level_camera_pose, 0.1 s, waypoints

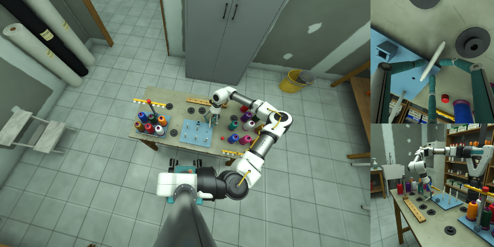R 209 1004 392, -5 96 -28, 99 0 -17, 37, tips 0 -25 200, 21 12 200, -22 12 200. Base. Camera 1037, 0 93 36, 100 0 0
R552751348495596472599500483037t500500500i500500500m500500500 B500500500

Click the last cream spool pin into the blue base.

R552752348496596473599500483027t500504500i495497500m504497500
